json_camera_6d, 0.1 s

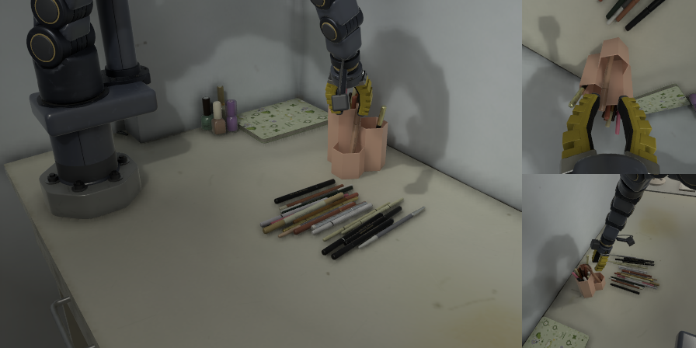R 151 -117 978, 19 61 77, -95 -9 31, 25. Camera 501, -4 -88 -47
{"arm": {"position": [0.151, -0.117, 0.978], "rotation": [-0.260, 0.789, -0.557, -0.946, -0.094, 0.309], "gripper": 0.025}}

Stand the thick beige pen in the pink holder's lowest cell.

{"arm": {"position": [0.146, -0.131, 0.957], "rotation": [-0.260, 0.789, -0.556, -0.947, -0.095, 0.309], "gripper": 0.059}}
